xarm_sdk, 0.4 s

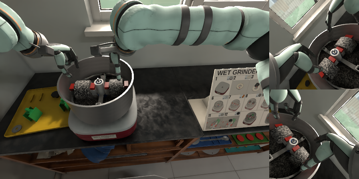R 485 29 300, -2 12 -99, 97 24 1, 81, tips 13 -11 103, 18 89 104, 3 89 105. L 487 174 301, -4 -12 -99, -97 24 1, 24, tips 13 -14 105, 12 -64 106, 6 -36 63. Base. Camera 155 -7 561, 66 -7 -75, -8 -100 1
right.set_servo_cartesian([485.3, 29.0, 300.3, 179.7, -6.8, 103.7])
right.set_gripper_position(850)
right.move_thumb(13.0, -10.6, 103.2)
right.move_index(18.1, 88.8, 104.0)
right.move_middle(3.2, 89.5, 105.1)
left.set_servo_cartesian([487.4, 174.2, 301.0, 179.4, -7.4, -104.0])
left.set_gripper_position(255)
left.move_thumb(12.7, -13.6, 104.7)
left.move_index(12.3, -64.4, 105.5)
left.move_middle(5.6, -36.3, 62.5)
base.move(0.0, 0.0, 0.0)

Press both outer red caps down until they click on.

right.set_servo_cartesian([489.1, 30.0, 298.0, 180.0, -6.8, 103.7])
right.move_thumb(13.1, -10.6, 103.2)
right.move_index(18.2, 88.9, 104.0)
right.move_middle(3.1, 89.5, 105.0)
left.set_servo_cartesian([491.2, 175.0, 298.6, 179.2, -7.5, -104.0])
left.set_gripper_position(257)
left.move_thumb(12.6, -13.1, 104.7)
left.move_index(12.3, -64.4, 105.6)
left.move_middle(5.7, -36.4, 61.8)
base.move(-0.3, -0.2, 0.0)
